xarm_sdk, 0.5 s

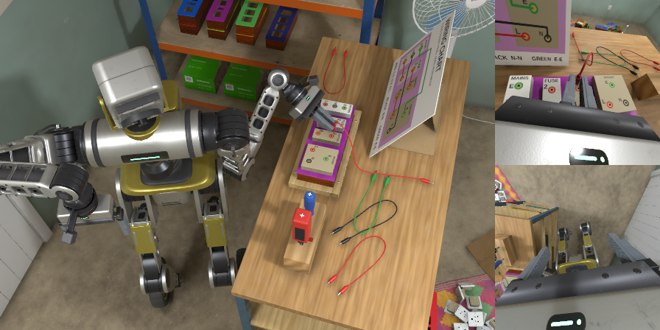R 329 -91 347, 0 0 -100, 0 -100 0, 110. L -86 509 117, 52 68 -51, 80 -61 0, 10. Base. Camera 987 287 1505, -57 -2 -82, 7 99 -7
right.set_servo_cartesian([329.5, -91.2, 347.1, -180.0, -0.1, 0.0])
right.set_gripper_position(850)
left.set_servo_cartesian([-86.1, 509.0, 117.2, 179.9, -59.2, 52.9])
left.set_gripper_position(74)
base.move(0.0, 0.0, 0.0)

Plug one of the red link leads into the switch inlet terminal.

right.set_servo_cartesian([329.6, -91.2, 347.0, -180.0, -0.1, 0.0])
left.set_servo_cartesian([-79.0, 503.6, 113.0, 180.2, -59.7, 52.6])
left.set_gripper_position(0)
base.move(-0.3, 0.0, 0.0)
